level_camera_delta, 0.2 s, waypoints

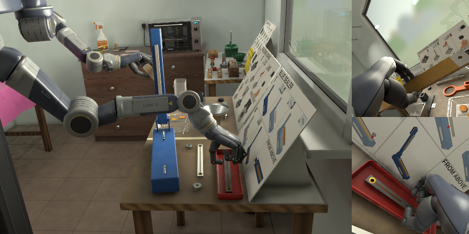R 124 522 872, -1 99 -14, 100 0 -9, 16, tips 17 25 106, 17 68 108, 6 44 74, -10 41 66, -21 39 59. L -132 334 1380, 67 71 21, -68 70 -22, 27, tips 14 -26 124, 23 -67 125, 6 -68 125, -10 -43 56, -22 -42 51. Base. Camera 554, -3 37 93, 100 7 0

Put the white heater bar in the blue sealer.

R480480520500500500501t500500500i500501500m500500500r500500500l500500500 L499500500500500500486t502482495i500510497m500507498r501500500l501501501 B501501500
